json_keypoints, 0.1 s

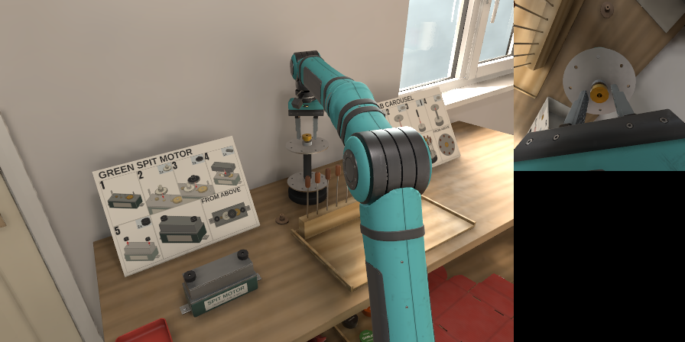R 821 -186 233, 0 0 -100, 55 83 0, 42. Base. Camera -115 295 651, 85 -27 -46, -34 -94 -8
{"arm": {"points": [821.3, -185.9, 353.1, 803.9, -211.6, 233.1, 838.1, -159.8, 233.1]}, "base": [0.0, 0.0, 0.000]}

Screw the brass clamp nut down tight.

{"arm": {"points": [821.3, -185.5, 352.5, 809.8, -214.4, 232.5, 832.3, -156.7, 232.4]}, "base": [0.0, 0.1, 0.000]}
